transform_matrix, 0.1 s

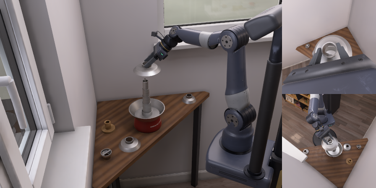R 582 -68 375, 64 36 -68, 48 -88 -1, 51. Camera -154 1199 1102, 45 -72 -53, -87 -49 -6
matrix: 0.600 0.481 0.639 0.582 0.323 -0.877 0.357 -0.068 0.732 -0.008 -0.681 0.375; gripper: 0.051

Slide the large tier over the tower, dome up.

matrix: 0.603 0.470 0.644 0.572 0.310 -0.883 0.353 -0.030 0.734 -0.013 -0.678 0.365; gripper: 0.041
